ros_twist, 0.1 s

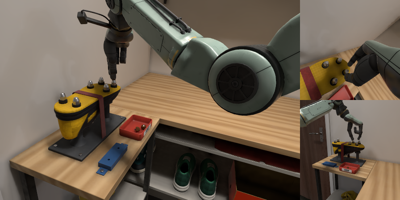R 805 -64 202, 3 -1 -100, 82 -56 3, 12, tips 16 34 148, 22 78 150, 8 53 80, -13 50 72. Camera 278 316 386, 61 -68 -39, -72 -69 9

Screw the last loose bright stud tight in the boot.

twist: {linear: {x: -0.022, y: 0.132, z: 0.031}, angular: {x: -0.12, y: -0.55, z: 0.82}}
gripper: {position: 0.014}
thumb: {thumb_x: 0.000, thumb_y: 0.000, thumb_z: 0.000}
index: {index_x: 0.000, index_y: 0.000, index_z: 0.000}
middle: {middle_x: 0.000, middle_y: 0.000, middle_z: 0.000}
ring: {ring_x: 0.000, ring_y: 0.002, ring_z: 0.016}
